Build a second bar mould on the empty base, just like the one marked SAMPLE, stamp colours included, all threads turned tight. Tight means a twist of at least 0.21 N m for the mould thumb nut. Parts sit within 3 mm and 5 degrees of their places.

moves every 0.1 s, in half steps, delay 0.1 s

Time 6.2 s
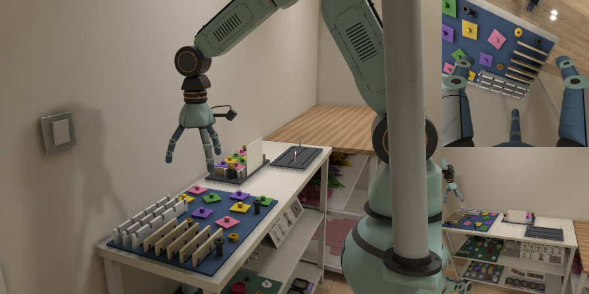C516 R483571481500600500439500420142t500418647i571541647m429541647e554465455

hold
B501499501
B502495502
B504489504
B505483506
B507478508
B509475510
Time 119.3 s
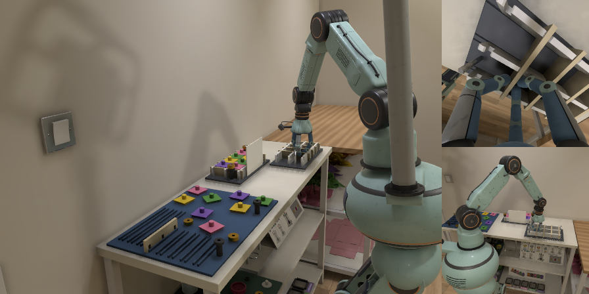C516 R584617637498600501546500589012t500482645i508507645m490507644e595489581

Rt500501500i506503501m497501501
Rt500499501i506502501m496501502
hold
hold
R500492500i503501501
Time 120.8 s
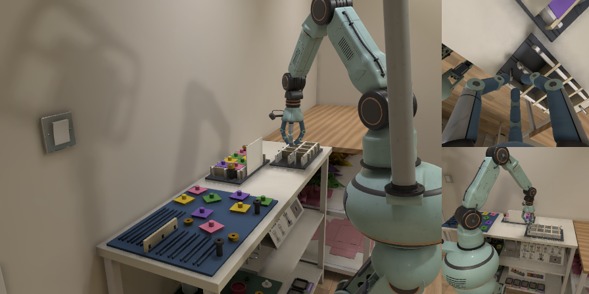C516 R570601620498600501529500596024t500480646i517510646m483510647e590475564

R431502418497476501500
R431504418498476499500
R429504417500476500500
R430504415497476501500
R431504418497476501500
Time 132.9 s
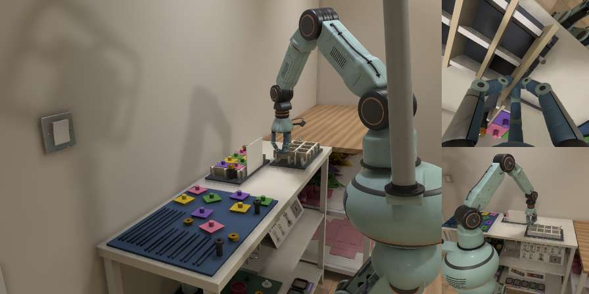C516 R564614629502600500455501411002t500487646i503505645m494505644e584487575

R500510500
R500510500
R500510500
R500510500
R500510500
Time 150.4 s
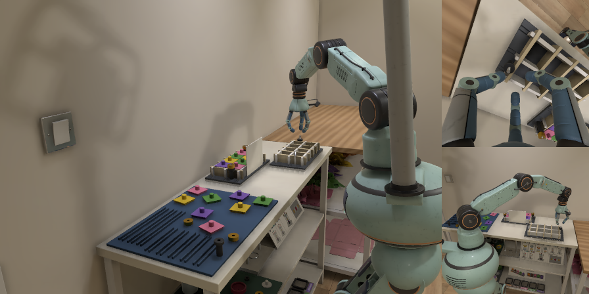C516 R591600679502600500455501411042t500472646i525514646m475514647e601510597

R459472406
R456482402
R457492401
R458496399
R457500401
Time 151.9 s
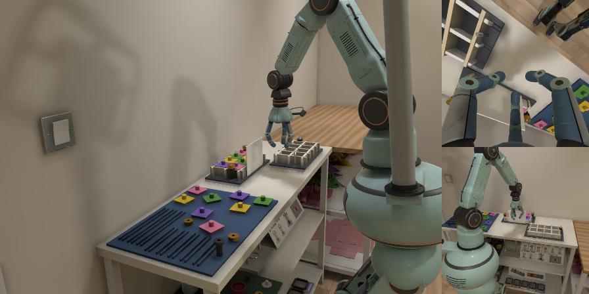C516 R556597598502600500455501411041t500471646i525514646m476514647e586469550

R457506401
R455506400
R455506400
R455506400499500502500
R457506401
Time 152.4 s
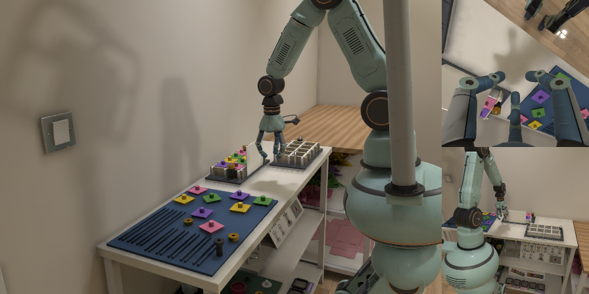C516 R543598570502600501455501411041t500471646i525514646m476514647e583466538

R456506402
R454508401
R454508401
R455506400
R455506400
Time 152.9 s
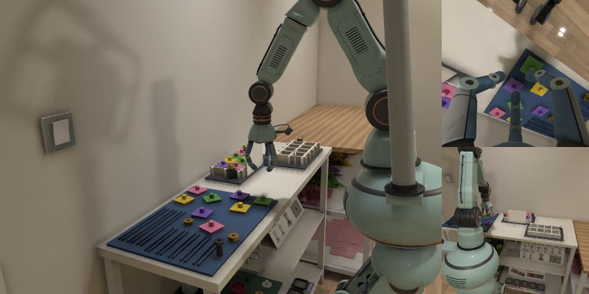C516 R531600542501600501455501411041t500471646i525514646m476514647e577466529

R455506400
R454508401
R454508401498500503500
R454508401
R454506401
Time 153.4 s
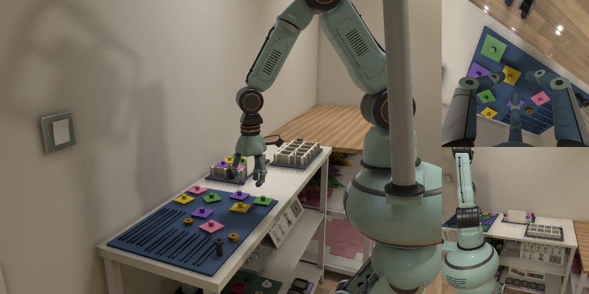C516 R519602515501600501455501411041t500471646i525514646m476514647e569469518

R453508399
R453508399
R455508400
R455508400
R454510401
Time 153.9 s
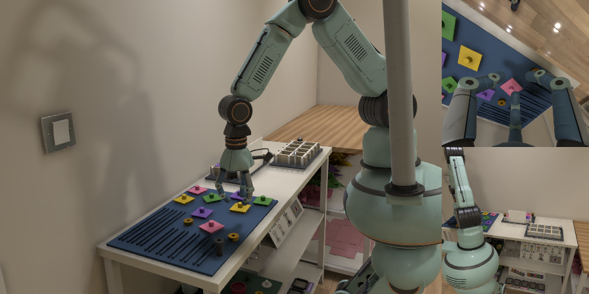C516 R507604487500600501455501411041t500471646i525514646m476514647e560476505

R456512402
R462516412
R469518428
R476522448
R483524465
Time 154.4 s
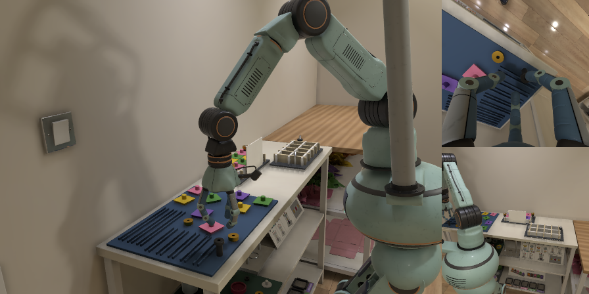C516 R496607462501600500454501411041t500471646i525514646m476514647e552486492

R491522483
R498516495
R500510500
hold
hold
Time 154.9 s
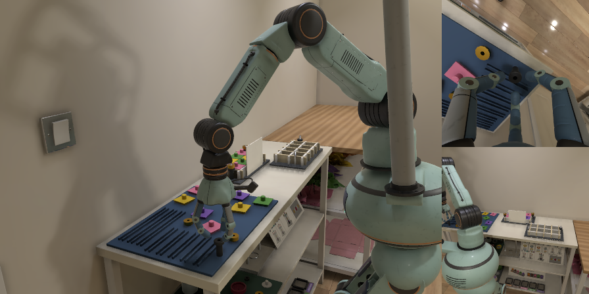C516 R494612457500600500455500411041t500471646i525514646m476514647e549491488

hold
hold
R500502500
hold
R500500500
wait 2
R500504500
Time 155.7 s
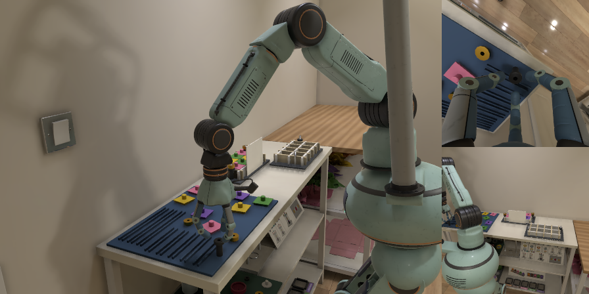C516 R494613458500600500455500411041t500471646i525514646m476514647e549491489

R502510501
R502516501
R500518500502498501500t500505500i496498500m504498500
R500516500
R501512498500500500500m504498500
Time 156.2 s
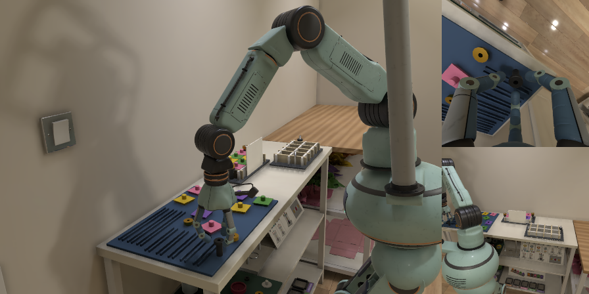C516 R494616458500600501455500411038t500474646i524513646m477513647e548493488

Rt500505500i496498500m504497500
R500502500t500504500i496498500m504497500
Rt500505500m504497500
Rt500505500i496498500m505498500
Rt500505500i496498500m505498500
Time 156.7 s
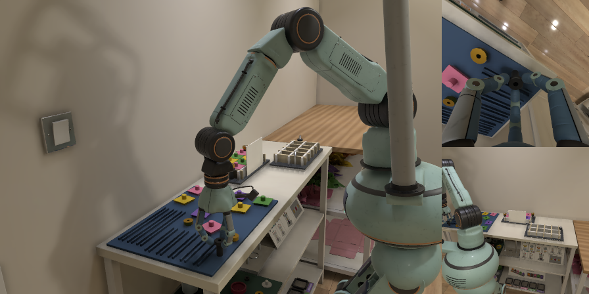C516 R494617457500600500455500411025t500480647i519511646m482510647e548494487

Rt500501500i499499500m502499499
Rt500505497i493496496m508495495
Rt500510495i487492493m514492492
Rt500513493i484491490m517490490
Ri485491492m516491491
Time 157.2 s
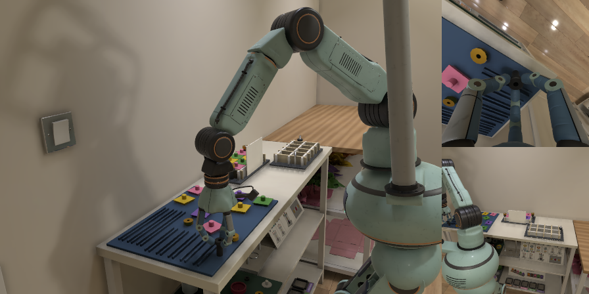C516 R494617457500600500455500411021t500482646i517510646m484509646e548494488

Rt500512494
R500494500
R500486500
R500476500
R503466504
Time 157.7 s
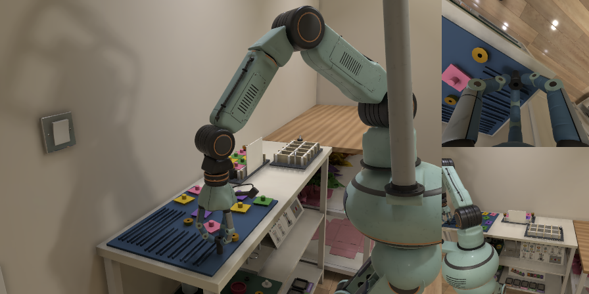C516 R494615457500600500455500411021t500482646i517510646m484509646e548493488

R508462518
R516462537
R528464557
R538470576
R543478588
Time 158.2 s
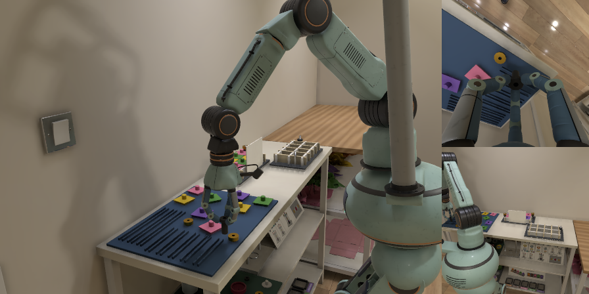C516 R499605467500600500455500411021t500482646i517510646m484509646e554484494

R547482593
R548486595
R547488597
R547490597
R548492595
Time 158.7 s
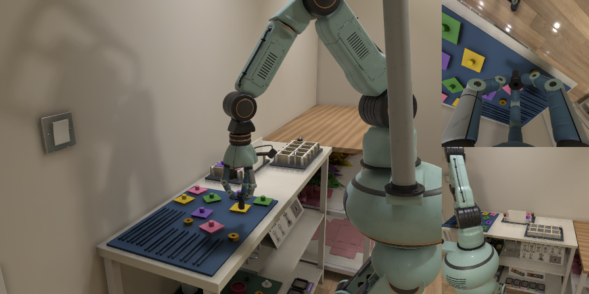C516 R512601493499600500455499411021t500482646i517510646m484509646e564473508

R548492598
R548492598
R547492597
R547492597
R548492598
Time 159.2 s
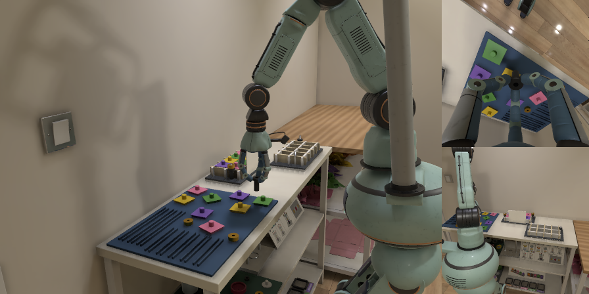C516 R525599520499600500455499411021t500483646i517510646m484509646e575466520

R548492595501500498500
R547492597
R546492599
R548492600
R548492598
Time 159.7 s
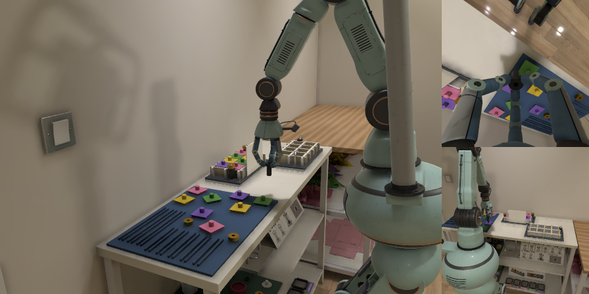C516 R539597547499600499455499411021t500483646i517510646m484509646e584463528

R547492597
R546492599
R548492600
R548492600
R546492599
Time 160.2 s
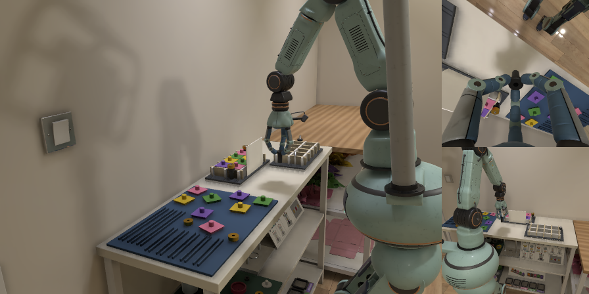C516 R552595574499600499455499411021t500482646i517510646m484509646e589463536

R546494599
R548494600
R546492599
R547494597
R546498594
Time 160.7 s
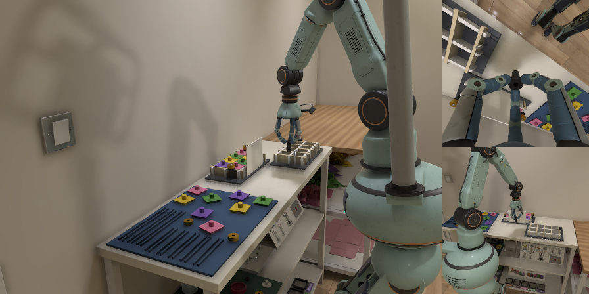C516 R566592600499600500455499411021t500482646i517510646m484509646e592465547

R541502587
R534508571
R522516551
R515522531
R507520516
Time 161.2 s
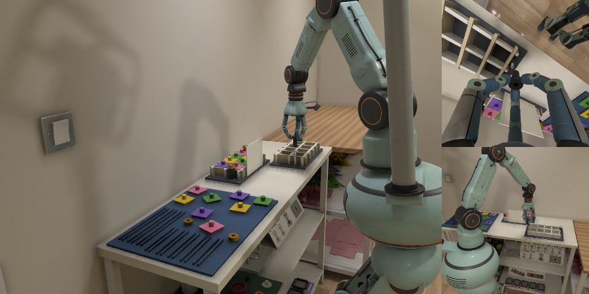C516 R575595619500600500455500411021t500482646i517510646m484509646e594471560

R502516505
R500510500
R498506499
hold
R500500500
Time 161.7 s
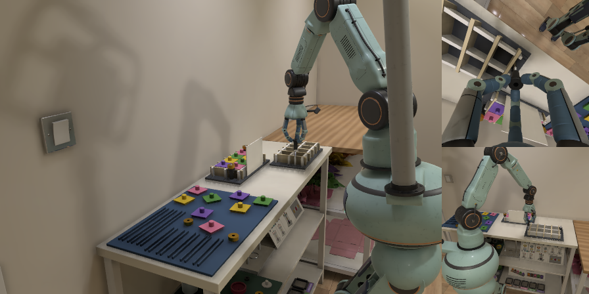C516 R575598620500600500455500411021t500482646i517510646m484509646e593473563

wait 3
R500502500498502499500
R501508503
R501510503498500499500
R499510502
R500512500
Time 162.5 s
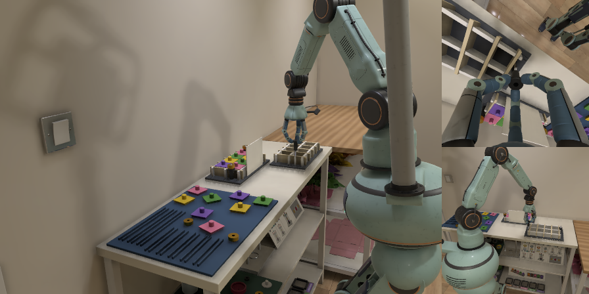C516 R576599621501600499455500411021t500482646i517510646m484509646e593474564

R500512500
R500510500
R500510500
R500510500
R500510500
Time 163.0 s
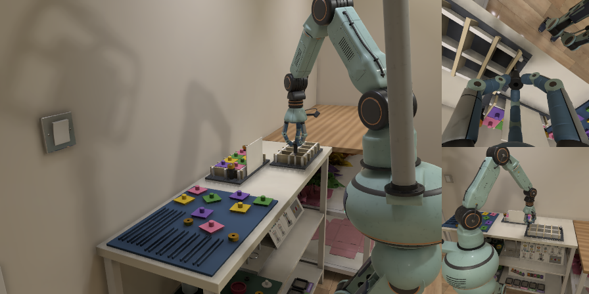C516 R576602621501600499455499411021t500482646i517510646m484509646e592475566

R500510500
R500512500
R501512498
R500510500
R500510500
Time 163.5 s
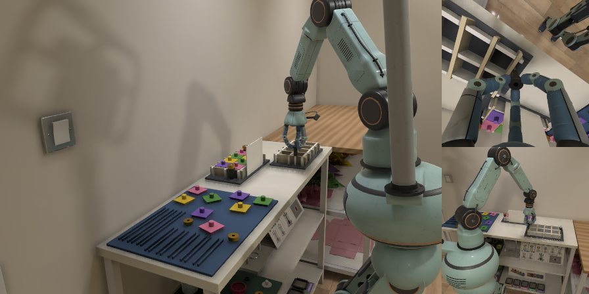C516 R576605621501600499455499411021t500482646i517510646m484509646e591477567

R500510500
R500510500
R500510500
R500510500
R500512500
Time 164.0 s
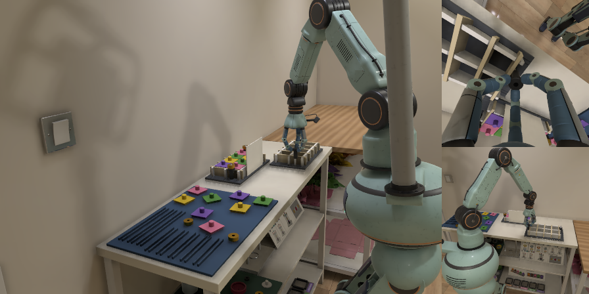C516 R576608621501600499455500411021t500482646i517510646m484509646e591478569

R500512500
R500510500
R500510500
R500510500
R500510500
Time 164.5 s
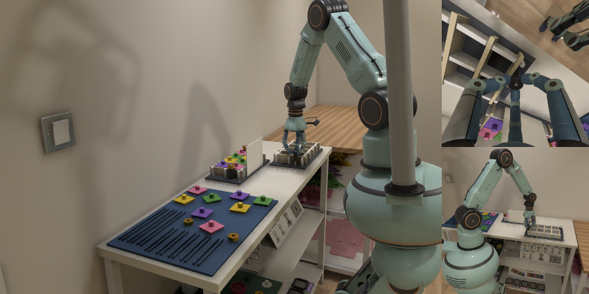C516 R576611621501600499455500411021t500482646i517510646m484509646e590480571

R500510500
R500510500
R500510500
R500508500
hold
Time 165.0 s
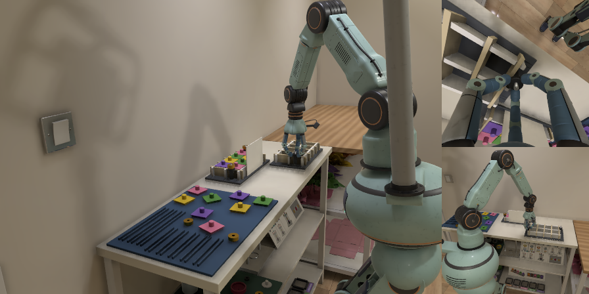C516 R576614621501600499455500411021t500482646i517510646m484509646e589482572

Ri487490493
hold
hold
R500498500t500506497i493495496m508495496
Rt500501500i499500500m500499500
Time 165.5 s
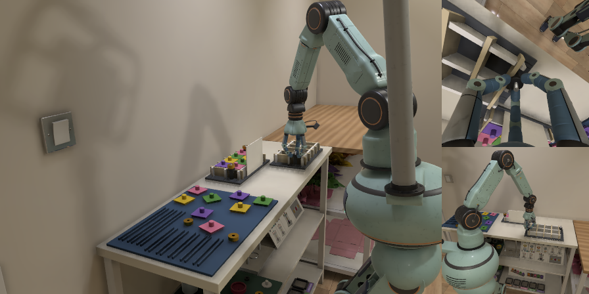C516 R576614621501600499455500411021t500482646i517509646m485509646e589482572

R500498500t500498500i501502500m498501500
Rt500496500i503502500m496502500
Rt500493500i506503500m494504500
Rt500493500i506503500m494504500
Ri503502500m496503500
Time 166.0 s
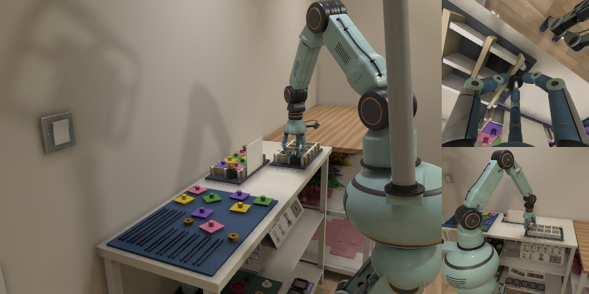C516 R576614621501600499455500411029t500478646i520511646m481511646e589482572

Rm498501500
R500498500
R500492500
R500484500t500504500i497498500m503498500
R500468500
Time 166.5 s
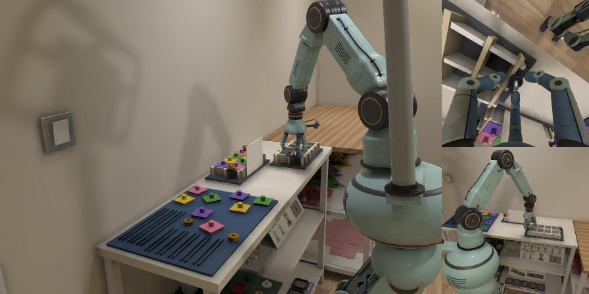C516 R575613621501600499455500411038t500473646i523513646m477513646e589481572

R500452500t500501500i499500500m501499500
R492438493t500504499i494496498m507496498
R481428489498504499500t500502499i498499499m502499499
R462430479498508499500t500507498i492495497m508495497
R443440466500512500500t500498501i502501501m498501501
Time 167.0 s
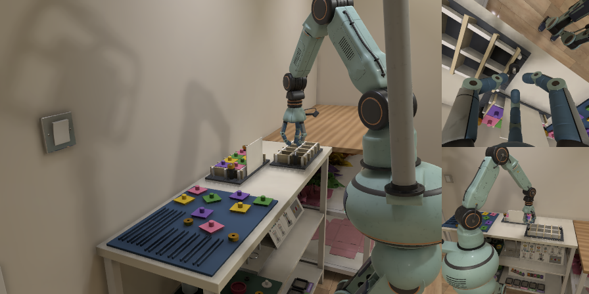C516 R574599620501600499454500411027t500478646i519511645m482510645e592474563

R428456457500514500500t500502499i497498499m504498499
R415466451499516502500t500497501i504502502m496503502
R410478448499518502500t500498501
R408486447500518500500i503502502
R408494447500518500500
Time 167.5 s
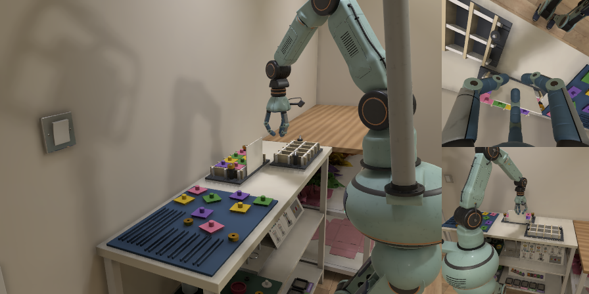C516 R553587608501600499442500419027t500478646i519510646m482510646e588469552

R408498447499518502500
R408502447499518502500
R408506447499518502500
R408510447499518502500
R408510447499518502500
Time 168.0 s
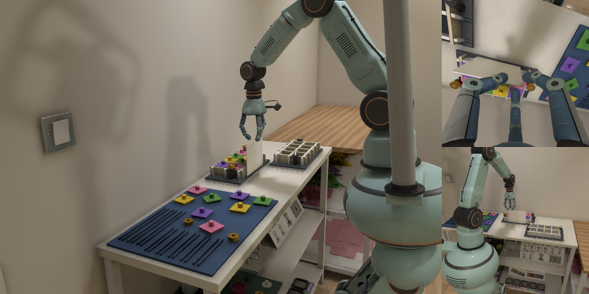C516 R528587593501600500428500430030t500477646i520511647m480512646e578471547

R411512446499518502500
R411514446501518503500
R410518448501518503500
R410522448499518502500
R412528449500516500500
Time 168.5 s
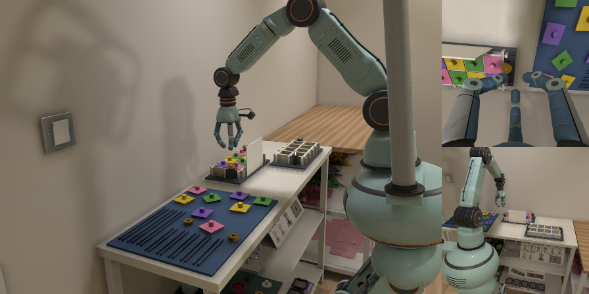C516 R503591578500600500417500444030t500477647i520511647m480512646e565478544

R415536451500516500500
R419548453501516503500
R428556457501514503500
R445562467499510502500
R463564477499508502500
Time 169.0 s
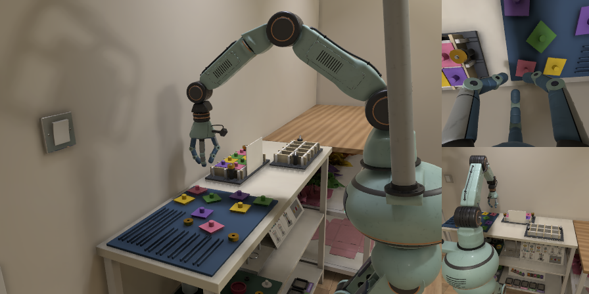C516 R480602565501600500410501457030t500477647i520511647m480512646e549493540

R479556488
R491546495501502503500
R498530499
R500518500
hold
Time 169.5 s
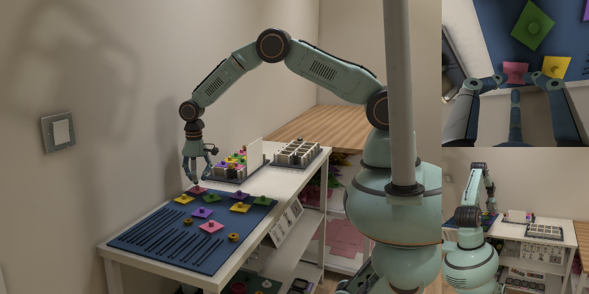C516 R474615562500600500408500461030t500477647i520511647m480512646e542503540

R502504501
R500502500
hold
hold
hold
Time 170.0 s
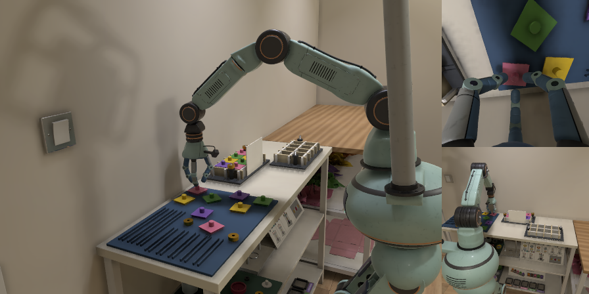C516 R474617562500600500408500461030t500477647i520511647m480512646e541503540

hold
R499506502
R499512502
R499516502
R499518502t500505500i495497500m504498500
R500518500
R500514500t500505500m504497500
